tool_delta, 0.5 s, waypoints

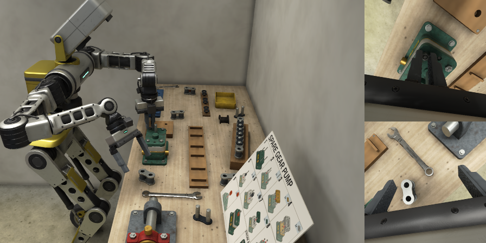R -141 693 1016, 50 81 -32, -53 0 -85, 110. L -120 719 1318, 0 100 0, 95 0 32, 12. Base. Camera 826, 1 47 88, 100 -2 0

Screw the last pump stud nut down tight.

R500500500500500500501 L499500501500500439510 B500500500
